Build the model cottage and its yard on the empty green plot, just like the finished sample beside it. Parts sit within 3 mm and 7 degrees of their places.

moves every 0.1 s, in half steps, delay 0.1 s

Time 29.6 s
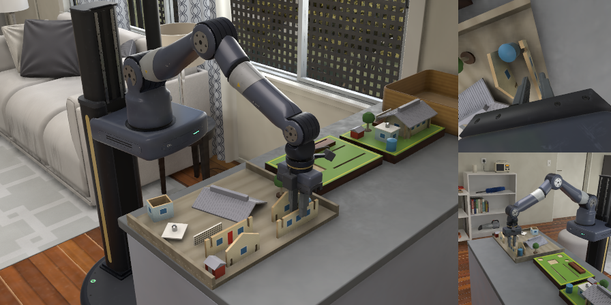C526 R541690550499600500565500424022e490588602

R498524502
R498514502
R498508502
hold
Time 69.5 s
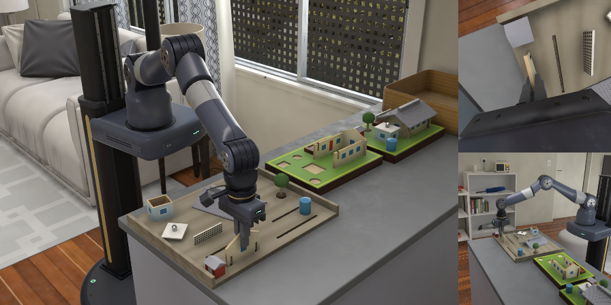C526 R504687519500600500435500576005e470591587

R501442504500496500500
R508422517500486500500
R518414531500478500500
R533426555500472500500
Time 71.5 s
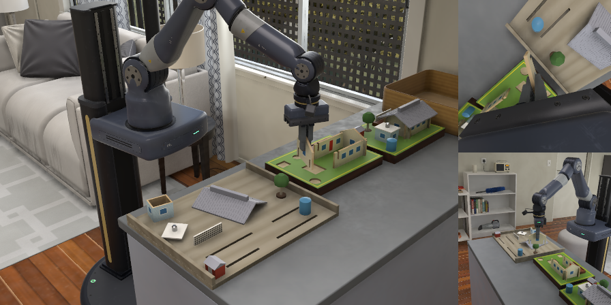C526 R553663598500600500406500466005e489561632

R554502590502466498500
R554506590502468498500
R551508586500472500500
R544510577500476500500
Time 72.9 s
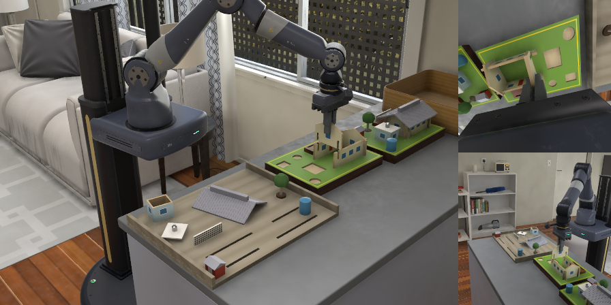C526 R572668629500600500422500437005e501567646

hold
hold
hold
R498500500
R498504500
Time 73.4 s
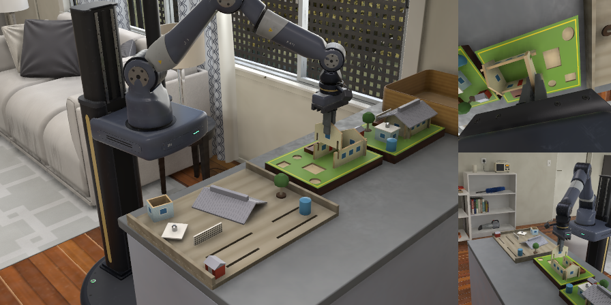C526 R572668629500600500422500437005e501567646

R496508499502500500500
R496510499
R496510499
R498510500
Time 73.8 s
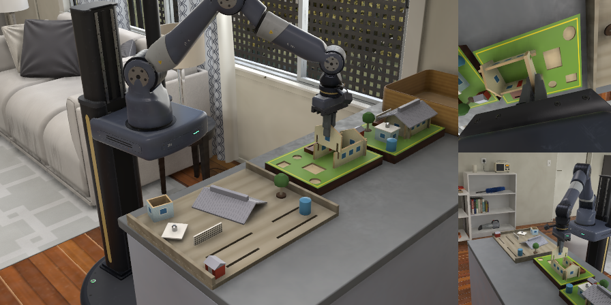C526 R572671629500600501422500437005e502568645

R498510500
R498508500
R496508499
R496510499
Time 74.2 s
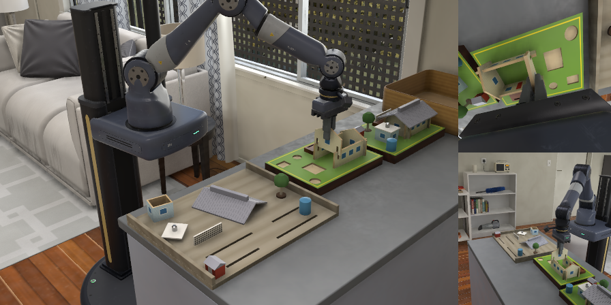C526 R572673629500600501422500437005e503569645

R498510500
R498508500
R498508500
R496510499
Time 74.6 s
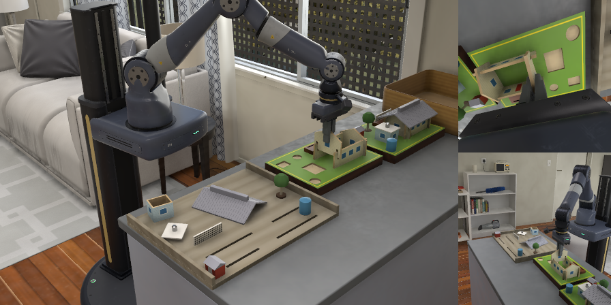C526 R572676629500600501422500437005e504570645

R496510499
R498508500
R498508500
R498510500
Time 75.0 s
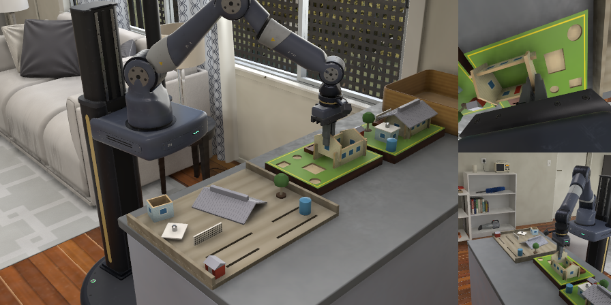C526 R572678629500600501422500437005e505571645

R496510499
R498508500
R498508500
R498510500
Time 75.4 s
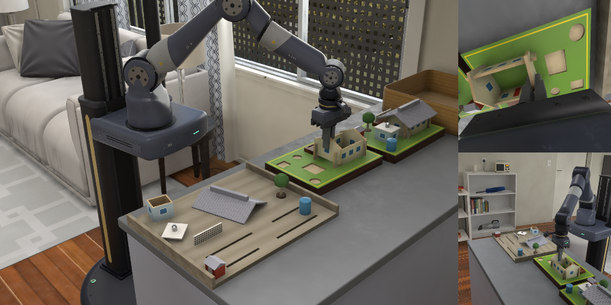C526 R572681629500600501422500437005e505573645

R496510499
R496508499
R498508500
R498506500
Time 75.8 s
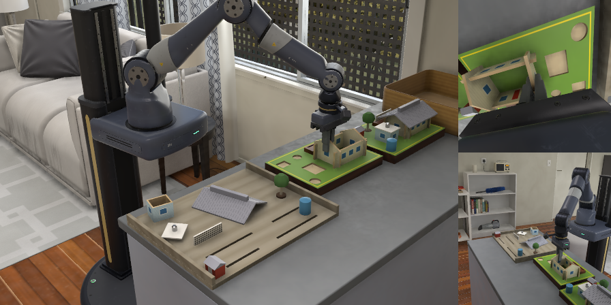C526 R572683629500600501422500437005e506574644

R498502500
R498498500
hold
hold
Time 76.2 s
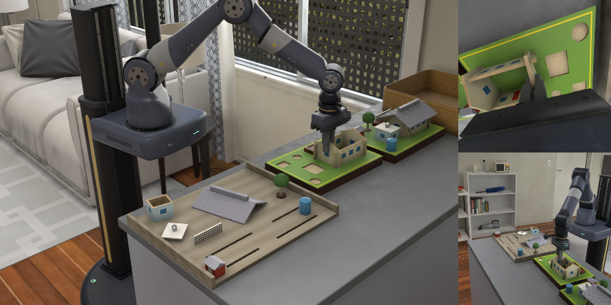C526 R572683629500600501422500437005e506574644

hold
hold
hold
R496498499500500500515
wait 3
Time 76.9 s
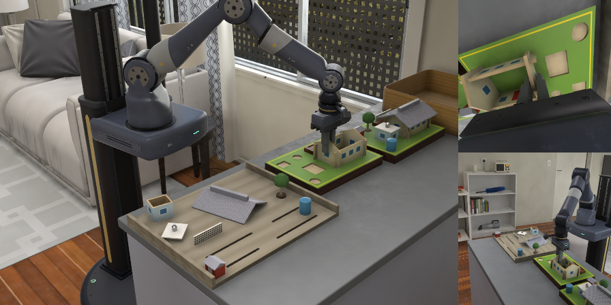C526 R572683629500600501422500437020e506574644

R498496500
R498490500
R498476500
R498456500
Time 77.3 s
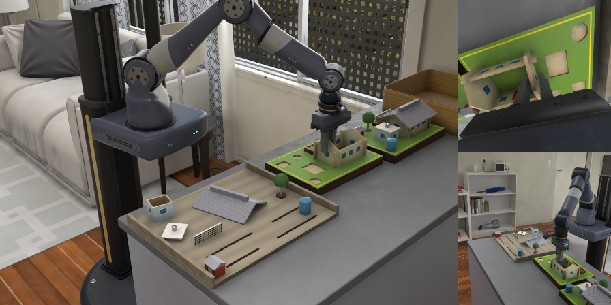C526 R572682629500600501422500437020e506573645

R491440495500496498500
R478428481500488500500
R459438462500480500500
R441466444500474500500
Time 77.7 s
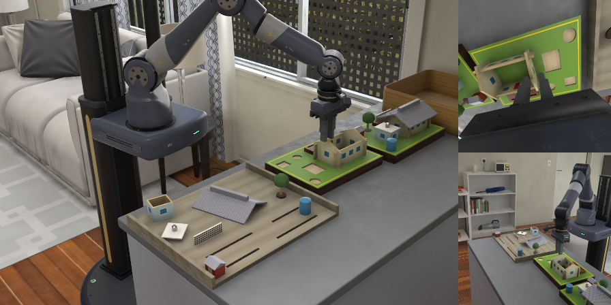C526 R569669626500600500426500432020e498564644

R427488430500470500500
R423498427500468500500
R425498429500466500500
R425496429500464500500
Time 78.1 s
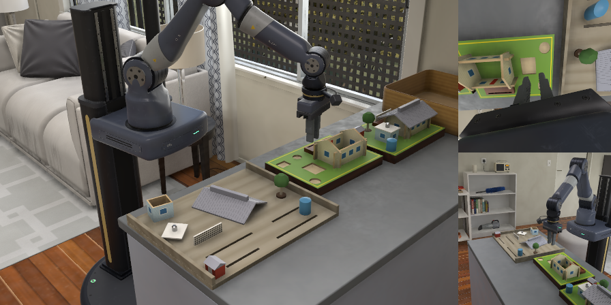C526 R554667611500600501444501417020e489558637

R427498432498464500500
R430498434498466500500
R432498434500464500500
R432498436500464500500
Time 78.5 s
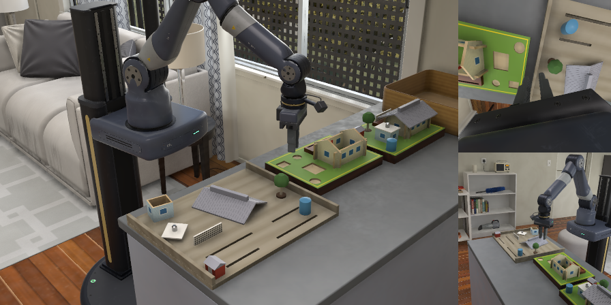C526 R538666596501600501468501405020e481555630

R434500439498464502500
R436502439498464502500
R434502437500464500500
R434502439500464500500
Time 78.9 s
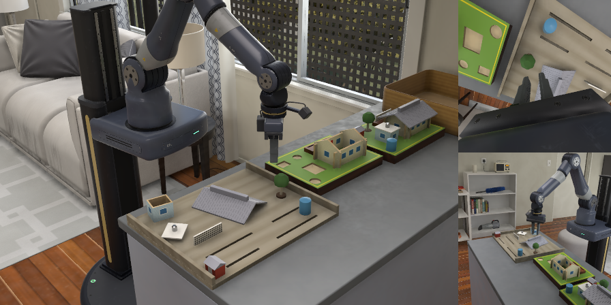C526 R524667581500600500496500400020e475554624

R434502439500464500500
R432502436500464500500
R432504434498464500500
R430504434498464500500
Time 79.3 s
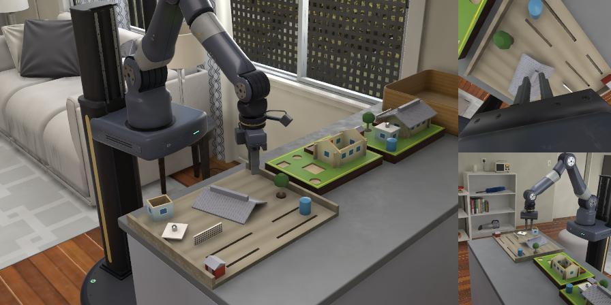C526 R510667567500600501523501403020e468555617

R428508432500464500500
R428516432500466500500
R428530432498466500500
R437544441498470500500
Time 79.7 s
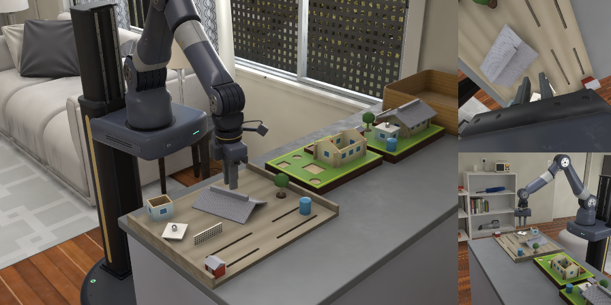C526 R494671552501600501548500412020e462559607

R448554451500474502500
R460558464500478502500
R473554476498484500500
R484540486498492500500
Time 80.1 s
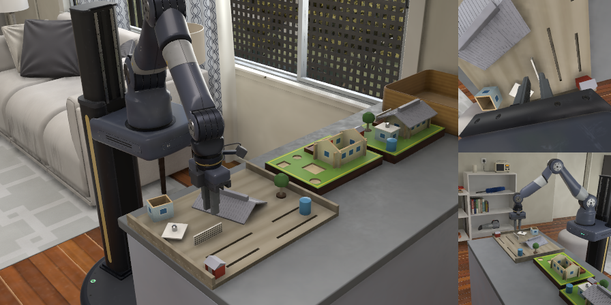C526 R484683542500600501564501423020e460568598

R491524493
R496510499
R498502502
hold
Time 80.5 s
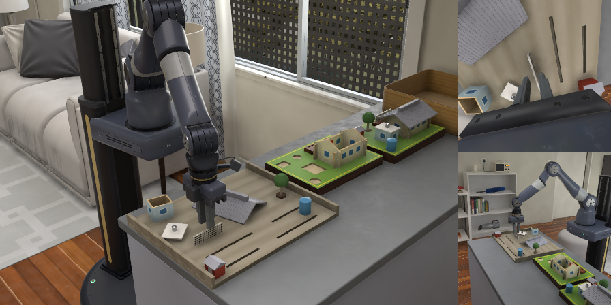C526 R483688540500600500565500424020e460570596

hold
hold
hold
R501498504
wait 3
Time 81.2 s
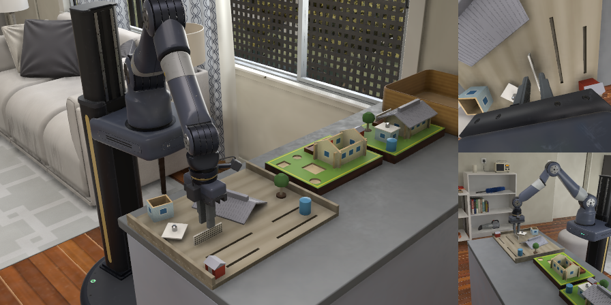C526 R483687540500600500565500424020e460570596

R500516500
R502530500
R502534502
R502530502
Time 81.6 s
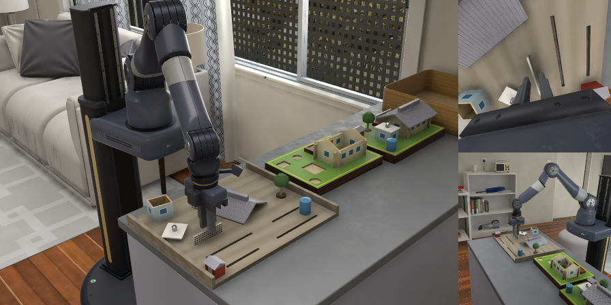C526 R483693540500600500565500424020e461573594

R500522502
R498514500
R498508502
hold
